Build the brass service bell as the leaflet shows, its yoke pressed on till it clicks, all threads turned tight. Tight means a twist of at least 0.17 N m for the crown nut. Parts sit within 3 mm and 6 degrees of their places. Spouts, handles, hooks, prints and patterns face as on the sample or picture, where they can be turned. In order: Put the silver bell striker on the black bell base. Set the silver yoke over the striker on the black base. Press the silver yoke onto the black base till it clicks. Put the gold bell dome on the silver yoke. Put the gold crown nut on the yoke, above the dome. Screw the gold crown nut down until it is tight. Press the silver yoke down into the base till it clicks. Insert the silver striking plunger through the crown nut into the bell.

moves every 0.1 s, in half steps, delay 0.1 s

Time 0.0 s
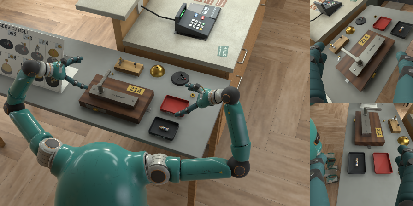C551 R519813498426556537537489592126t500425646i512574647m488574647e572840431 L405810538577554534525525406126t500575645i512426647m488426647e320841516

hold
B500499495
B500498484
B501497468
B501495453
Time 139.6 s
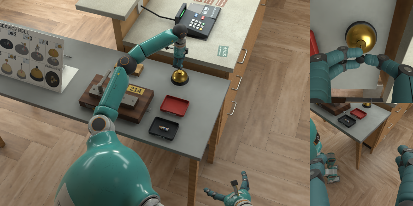C551 R552813400481556581595489530126t500425646i512574647m488574647e535840317 L519855590500600500539500592003t500513629i512494630m488491630e455816556

hold
L500498500
L500494500
Lt500498500
hold
L500504500
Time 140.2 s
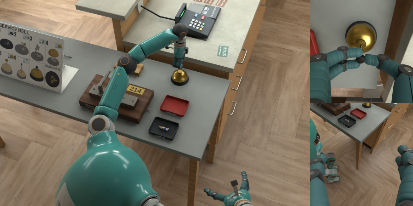C551 R552813400481556581595489530126t500425646i512574647m488574647e535840316 L519855590500600500539500592004t500513629i512494630m488491630e455815555

L500506500
L499506502
L499508502
L500500500t500497498
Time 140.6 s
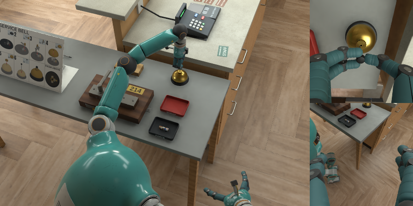C551 R552813400481556581595489530126t500425646i512574647m488574647e535840316 L519855590500600500539500592003t500513630i512494630m488491630e455816556

hold
hold
hold
Lt500497498
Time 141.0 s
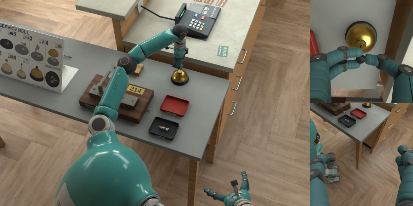C551 R552814400481556581595489530126t500425646i512574647m488574647e535840317 L519855590500600500539500592003t500513629i512494630m488491630e455816556

hold
hold
L499498502m500503499
L496496503
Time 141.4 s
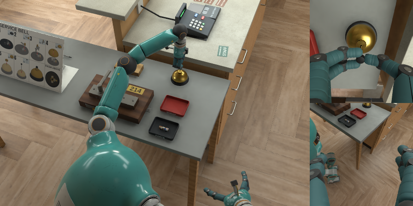C551 R552814400481556581595489530126t500425646i512574647m488574647e535840316 L519855590500600500539500592003t500513629i512494630m488491630e455816556

L496496503
L496496503
L497500501
L498504499
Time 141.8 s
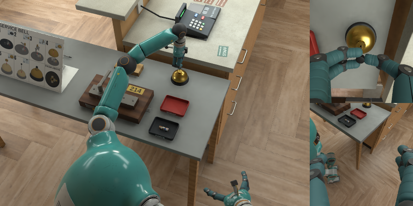C551 R552813400481556581595489530126t500425646i512574647m488574647e535840317 L518854590500600500539500592003t500513629i512494630m488491631e455816556

L500506500
L502506501
L500508500
L500500500
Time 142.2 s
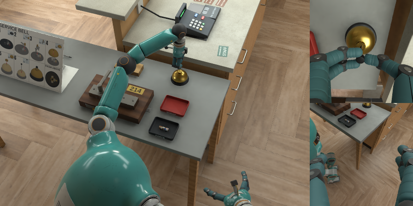C551 R552813400481556581595489530126t500425646i512574647m488574647e535840316 L518855590500600500539500592003t500512629i512494630m488491631e454816556

Lm500504498
hold
hold
hold
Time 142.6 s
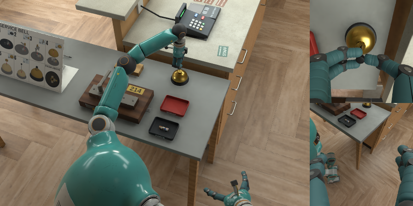C551 R552814400481556581595489530126t500425646i512574647m488574647e535840317 L518855590500600500539500592003t500512629i512494630m488491630e454816556

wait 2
L497498501t500498499
L496496500
L496496500
L496496500
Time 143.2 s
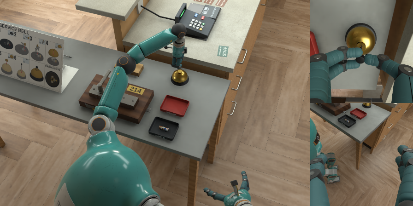C551 R552813400481556581595489530126t500425646i512574647m488574647e535840317 L517855590500600500539500592003t500513629i512494630m488491630e454816556

L497500501
hold
L500506500
L500506500
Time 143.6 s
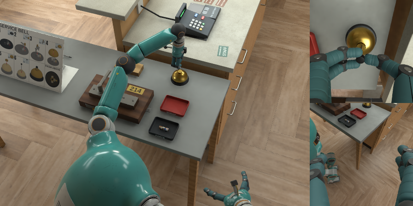C551 R552814400481556581595489530126t500425646i512574647m488574647e535840317 L517855590500600500539500592003t500513629i512494630m488491630e453816556

L500508500
L500510500
L500500500
L499498502t500497499m500503499
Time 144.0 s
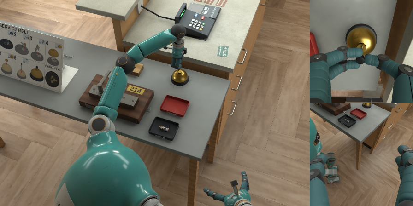C551 R552813400481556581595489530126t500425646i512574647m488574647e535840316 L517855590500600500539500592003t500513629i512494630m488491630e453816556

hold
hold
hold
hold
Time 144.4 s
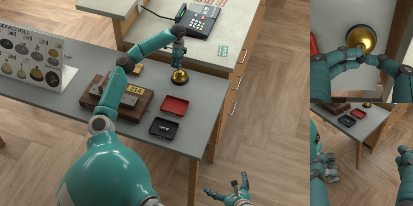C551 R552814400481556581595489530126t500425646i512574647m488574647e535840316 L517855590500600500539500592003t500513629i512494630m488491630e453816556

L499498502
L500496500
L504498497
L509500495
L509500495
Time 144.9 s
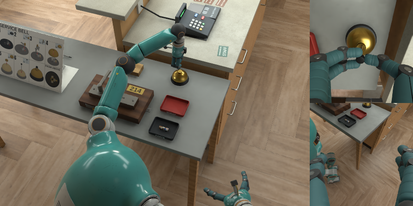C551 R552813400481556581595489530126t500425646i512574647m488574647e535840317 L517855590500600500539500592003t500513629i512494630m488491630e454816556

L506500496
hold
L503500499
hold
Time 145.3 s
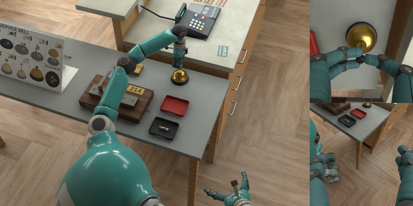C551 R552813400481556581595489530126t500425646i512574647m488574647e535840317 L518855590500600500539500592003t500513629i512494630m488491630e455816556

hold
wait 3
L501502498
hold
L500502500
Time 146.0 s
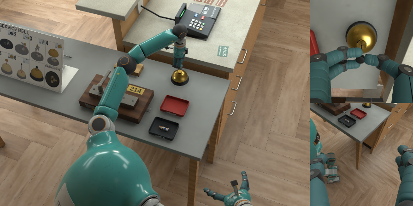C551 R552814400481556581595489530126t500425646i512574647m488574647e535840317 L519855589500600500539500592003t500513629i512494630m488491630e455816556

hold
L500502500
L500502500
L500504500
L500504500
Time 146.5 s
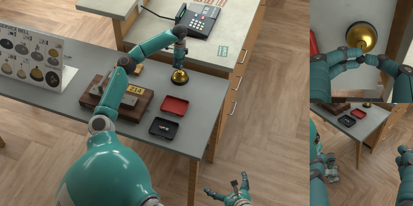C551 R552814400481556581595489530126t500425646i512574647m488574647e535840317 L519856589500600500539500592003t500513629i512494630m488491630e455816556

L500504500
L500506500
L500508500
L499510502
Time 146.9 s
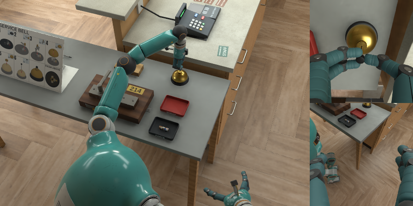C551 R552814400481556581595489530126t500425646i512574647m488574647e535840316 L519857589500600500539500592003t500513629i512494630m488491630e454817556

L499510502
L500512500
L500512500
L499510502
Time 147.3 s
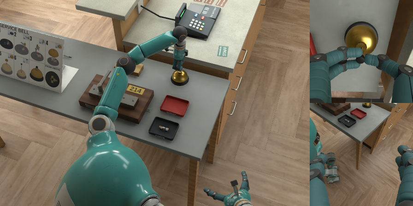C551 R552814400481556581595489530126t500425646i512574647m488574647e535840316 L518859589500600500539500592003t500513629i512494630m488491630e453818557

L499510502
L499512502
L499512502
L499512502
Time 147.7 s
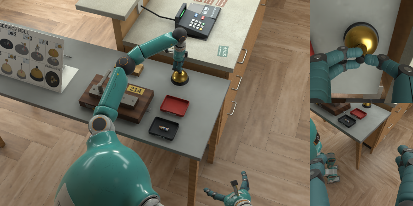C551 R552814400481556581595489530126t500425646i512574647m488574647e535840316 L518862590500600500539500592003t500513629i512494630m488491630e453819557

L500512500
L500510500
L500508500
L500508500
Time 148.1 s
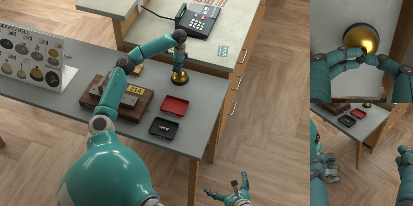C551 R552814400481556581595489530126t500425646i512574647m488574647e535840316 L518864590500600500539500592003t500513629i512494630m488491630e452820558

L500506500
L500506500
hold
hold
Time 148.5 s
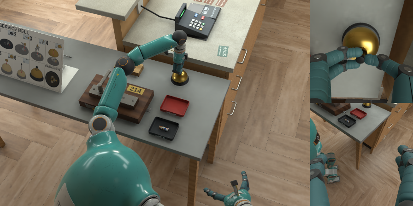C551 R552814400481556581595489530126t500425646i512574647m488574647e535840316 L518866590500600500539500592003t500513629i512494630m488491630e452820558

hold
L500500500500502500500t500499500m500501500
L500498500500504500500t500499500i500501500m500501500
L499494502t500501500i500498500m500499500
L500484500500498500500t500503500i500497500m500497500
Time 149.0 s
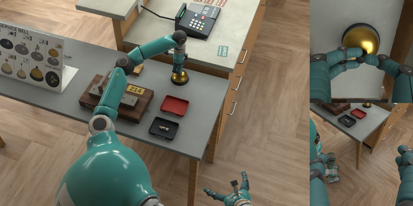C551 R552814400481556581595489530126t500425646i512574647m488574647e535840317 L518865590500600500541500591005t500513630i512493631m488490631e452820558

L500470500501496498500t500504500i500495500m500496500
L498460499505498494500t500508501i500488500m500491500
L488460492513500482500t500515500i500481500m500484500
L480462486521500470500t500515501i500482500m500483500
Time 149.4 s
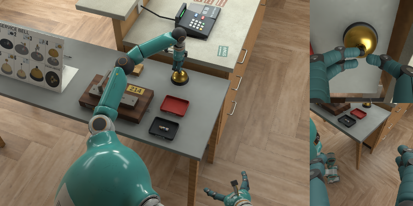C551 R553814400481556581595489530126t500425646i512574647m488574647e535840316 L518858589507600505539493592024t500522630i512482630m488481631e447817559

L471464482524500463500t500510500m500488500
L468466478525500461500
L467468476525500461500t500501500
L467472476525500461500t500500499
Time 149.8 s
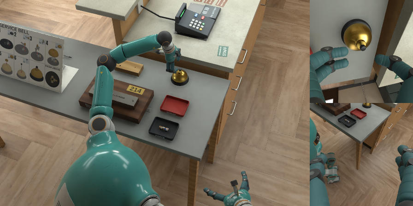C551 R552813400481556581595489530126t500425646i512574647m488574647e535840316 L512851586531593521534468589045t500532630i512470630m488470631e421817561

L467472476525500461500
L467472476525502461500
L467476476524502463500
L469478476523500467500
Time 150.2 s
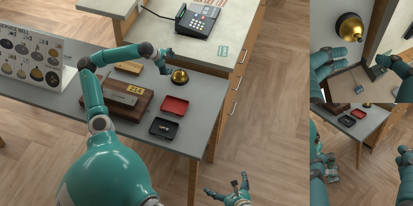C551 R552813400481556581595489530126t500425646i512574647m488574647e535840316 L505844581558571539518441579045t500532629i512470630m488469631e399820556

L477482483517500473500
L487490489510502483500
L494496495506502492500
hold
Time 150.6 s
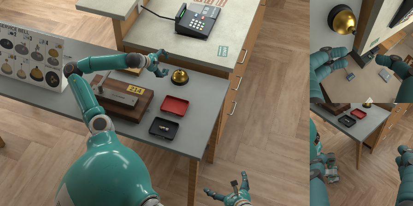C551 R552813400481556581595489530126t500425646i512574647m488574647e535840316 L502840578568558545510432573045t500532629i512470630m488469631e389821552

hold
hold
hold
hold
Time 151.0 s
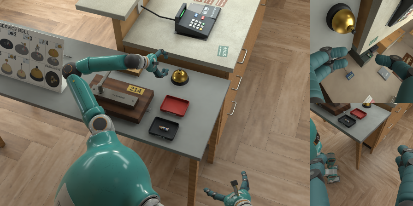C551 R552814400481556581595489530126t500425646i512574647m488574647e535840316 L502840578568557545509431572045t500532629i512470630m488469631e389821552

hold
hold
hold
hold
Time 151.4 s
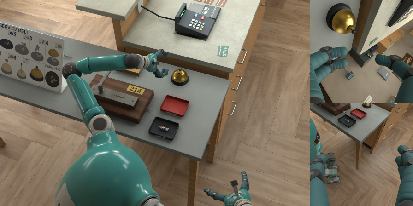C551 R552814400481556581595489530126t500425646i512574647m488574647e535840317 L502840578568557545510432572045t500532629i512470630m488469631e389821552

done
